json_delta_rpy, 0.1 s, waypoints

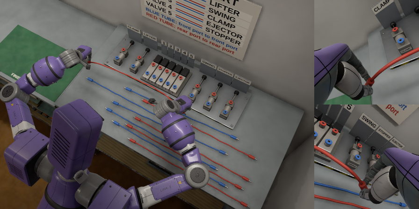R 601 -183 104, 4 -9 -99, 97 -24 6, 1, tips 13 35 124, 17 58 125, 7 45 63, -10 43 56. L 598 353 110, 3 9 -100, -96 -26 -5, 2, tips 11 -34 124, 16 -57 126, 7 -45 63, -10 -44 56. Base. Camera 14 -446 1482, 36 25 -90, 51 -86 -3

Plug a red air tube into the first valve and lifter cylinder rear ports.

{"right": {"position": {"x": -1.7, "y": 22.3, "z": 20.0}, "rotation": {"roll": 17.3, "pitch": -3.1, "yaw": -0.9}, "grip": 0.00, "thumb": {"thumb_x": 2.0, "thumb_y": 11.0, "thumb_z": -3.0}, "index": {"index_x": 0.0, "index_y": -10.0, "index_z": -4.0}, "middle": {"middle_x": 0.0, "middle_y": 0.0, "middle_z": -0.1}, "ring": {"ring_x": 0.0, "ring_y": 1.0, "ring_z": -1.0}}, "left": {"position": {"x": -0.9, "y": -18.0, "z": 20.0}, "rotation": {"roll": -17.4, "pitch": -3.4, "yaw": 1.0}, "grip": 0.00, "thumb": {"thumb_x": 4.1, "thumb_y": -13.0, "thumb_z": -4.0}, "index": {"index_x": 2.1, "index_y": 12.0, "index_z": -4.8}, "middle": {"middle_x": 0.0, "middle_y": 0.0, "middle_z": -0.1}, "ring": {"ring_x": 0.0, "ring_y": 0.9, "ring_z": -0.1}}, "base": {"forward": -0.4, "left": -0.3, "turn_left": 0.0}}
